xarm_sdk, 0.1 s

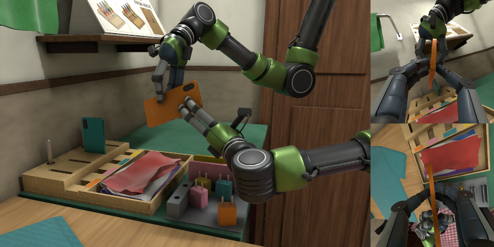R 563 18 238, 23 24 -94, -43 -84 -32, 2, tips 0 -9 145, 12 10 146, -12 10 147. L 496 56 223, 67 -54 51, -41 -84 -36, 11, tips 0 14 146, 12 -14 147, -12 -13 147. Base. Camera 467 710 350, 6 -97 -25, -100 -6 -1
right.set_servo_cartesian([562.7, 17.5, 237.7, -161.2, -5.0, -29.0])
right.set_gripper_position(14)
right.move_thumb(0.0, -9.3, 144.9)
right.move_index(11.5, 9.9, 146.0)
right.move_middle(-11.5, 9.9, 146.8)
left.set_servo_cartesian([495.8, 55.9, 223.3, -35.6, -51.6, -176.6])
left.set_gripper_position(73)
left.move_thumb(0.0, 14.3, 145.8)
left.move_index(11.5, -13.8, 147.2)
left.move_middle(-11.5, -13.3, 147.1)
base.move(0.0, 0.0, 0.0)

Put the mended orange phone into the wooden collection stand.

right.set_servo_cartesian([562.5, 17.5, 238.3, -161.2, -4.9, -29.0])
right.set_gripper_position(3)
right.move_thumb(0.0, 11.8, 133.8)
right.move_index(11.5, -7.0, 137.6)
right.move_middle(-11.5, -10.0, 136.8)
left.set_servo_cartesian([495.4, 55.9, 223.0, -35.6, -51.6, -176.6])
left.set_gripper_position(0)
left.move_thumb(0.0, 8.3, 145.8)
left.move_index(11.5, -6.8, 147.2)
left.move_middle(-11.5, -7.3, 147.1)
base.move(-0.1, 0.1, 0.0)
